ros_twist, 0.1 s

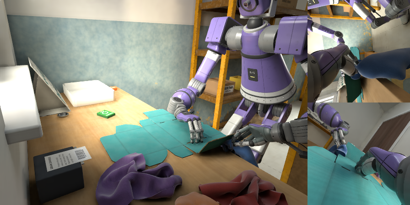R 490 77 752, 19 64 -75, 19 72 66, 0, tips 15 52 121, 22 58 127, 4 54 125, -13 47 122. L 417 206 766, 62 -50 -61, 63 78 0, 0, tips 1 -44 121, 20 -43 123, 10 -55 129, -13 -47 122. Base. Camera 1036 560 1155, -53 -78 -33, -83 55 2

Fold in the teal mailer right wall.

right_twist: {linear: {x: 0.000, y: 0.000, z: 0.000}, angular: {x: 0.00, y: 0.00, z: 0.00}}
right_gripper: {position: 0.000}
right_thumb: {thumb_x: 0.000, thumb_y: 0.000, thumb_z: 0.000}
right_index: {index_x: 0.000, index_y: 0.000, index_z: 0.000}
right_middle: {middle_x: 0.000, middle_y: 0.000, middle_z: 0.000}
right_ring: {ring_x: 0.000, ring_y: 0.000, ring_z: 0.000}
left_twist: {linear: {x: 0.005, y: -0.037, z: 0.034}, angular: {x: 0.19, y: 0.19, z: -0.57}}
left_gripper: {position: 0.000}
left_thumb: {thumb_x: 0.000, thumb_y: 0.000, thumb_z: 0.000}
left_index: {index_x: 0.000, index_y: 0.000, index_z: 0.000}
left_middle: {middle_x: 0.000, middle_y: 0.000, middle_z: 0.000}
left_ring: {ring_x: 0.000, ring_y: 0.000, ring_z: 0.000}
cmd_vel: {linear: {x: 0.000, y: 0.000}, angular: {z: 0.00}}
